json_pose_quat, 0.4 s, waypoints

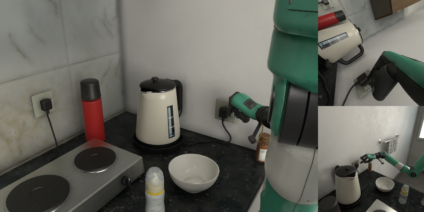R 673 -369 182, 77 -28 -58, 64 29 71, 0, tips 29 54 100, 26 59 153, 9 54 93. Camera -142 348 648, 83 -39 -39, -43 -90 -1
{"arm": {"position": [0.673, -0.369, 0.182], "rotation": [0.432, 0.573, 0.679, 0.157], "gripper": 0.000, "thumb": [0.029, 0.054, 0.100], "index": [0.026, 0.059, 0.153], "middle": [0.009, 0.054, 0.093]}}

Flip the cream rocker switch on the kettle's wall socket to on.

{"arm": {"position": [0.676, -0.373, 0.167], "rotation": [0.432, 0.573, 0.679, 0.156], "thumb": [0.030, 0.055, 0.100], "index": [0.026, 0.060, 0.154]}}
